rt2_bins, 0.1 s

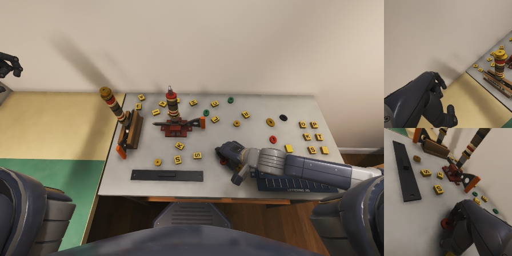R 319 -127 757, -4 5 -100, 77 64 0, 12, tips 18 27 107, 18 64 108, 7 44 70, -10 40 62, -21 40 56. L 419 499 1079, -1 -9 -100, -98 18 0, 26, tips 16 -19 107, 16 -75 108, 6 -44 74, -10 -40 66, -21 -39 59. Base. Head 1 60. Camera 99 2 1410, 50 1 -87, 2 -100 0

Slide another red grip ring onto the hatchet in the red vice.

0 129 128 137 128 128 125 255 128 128 128 128 128 128 128 128 127 128 128 127 128 128 128 128 128 128 128 128 128 188 128 128 128 128 128 128 128 128 128 128 128 128 128 128 128 128 128 128 128 128
